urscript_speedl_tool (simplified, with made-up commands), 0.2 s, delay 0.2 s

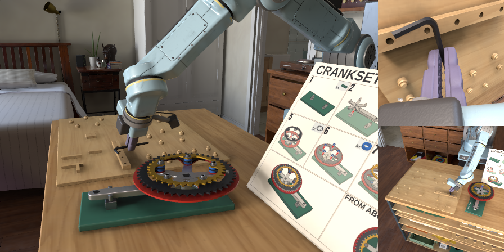R -142 275 748, -27 86 43, -45 -51 74, 4. Base. Camera 1156, 0 29 96, 100 -1 0

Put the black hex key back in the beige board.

speedl(in_tool([0.146, 0.117, 0.075, 0.02, 0.94, -1.61]), a=5)
rq_move(255)
set_base([0.000, 0.000, 0.00])
